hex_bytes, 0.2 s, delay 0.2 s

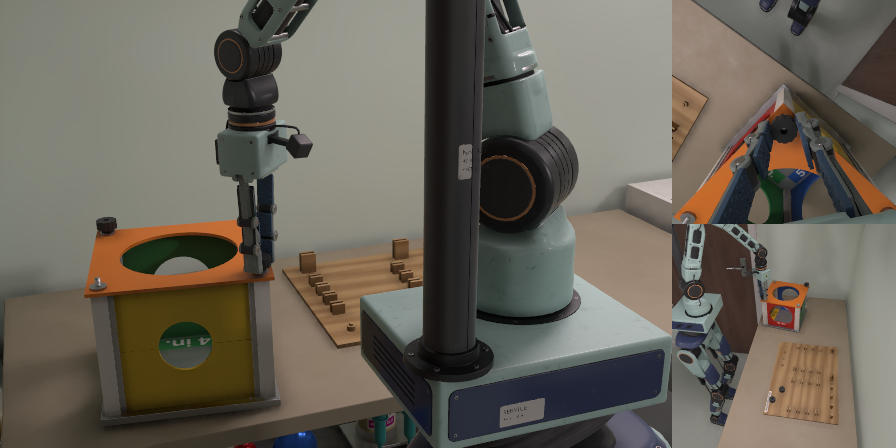R -119 454 1170, 0 100 0, -36 0 -93, 31. Base. Camera 696, -1 33 94, 100 2 0

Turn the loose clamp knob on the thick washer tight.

7FE7FF7FC8037FC265AAB800800800
